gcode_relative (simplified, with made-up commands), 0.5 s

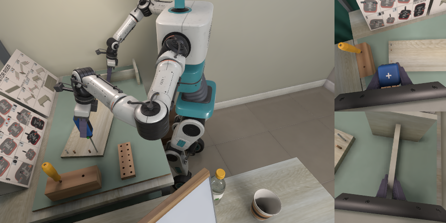R 596 -105 799, 30 17 -94, 50 -87 0, 16. L 375 456 950, 29 13 -95, 38 -92 -1, 42. Base. Camera -105 863 1534, 20 -69 -69, -97 -25 -4

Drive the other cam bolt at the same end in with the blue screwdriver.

T1 G91 G1 X0.0 Y0.0 Z0.0 A0.0 B0.0 C0.0 S0.0
T2 G91 G1 X0.0 Y0.0 Z-1.0 A0.0 B0.0 C0.0 S32.0
